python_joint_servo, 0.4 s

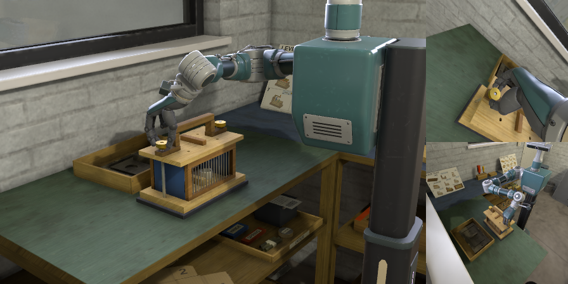R joints 80 17 -82 114 45 -102 92, 479 84 1041, 0 0 -100, 100 -4 0, 27, tips 15 26 124, 23 69 126, 6 68 126, -10 43 56, -22 42 51. Torso joints 751. Base. Camera -317 1100 1486, 50 -80 -33, -85 -53 -1
arm.servo_j([1.388, 0.290, -1.438, 1.996, 0.785, -1.775, 1.606])
arm.gripper.move(0.027)
arm.move_thumb(0.015, 0.026, 0.124)
arm.move_index(0.023, 0.069, 0.126)
arm.move_middle(0.006, 0.068, 0.126)
arm.move_ring(-0.010, 0.043, 0.056)
arm.move_little(-0.022, 0.042, 0.051)
torso.move(0.751)
base.move(0.000, 0.000, 0.000)

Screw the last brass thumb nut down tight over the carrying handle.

arm.servo_j([1.532, 0.135, -1.588, 1.773, 0.886, -1.793, 1.535])
arm.gripper.move(0.037)
arm.move_thumb(0.016, 0.020, 0.124)
arm.move_index(0.023, 0.072, 0.126)
arm.move_middle(0.006, 0.073, 0.126)
arm.move_ring(-0.010, 0.042, 0.059)
arm.move_little(-0.022, 0.041, 0.054)
torso.move(0.754)
base.move(0.000, 0.000, 0.001)
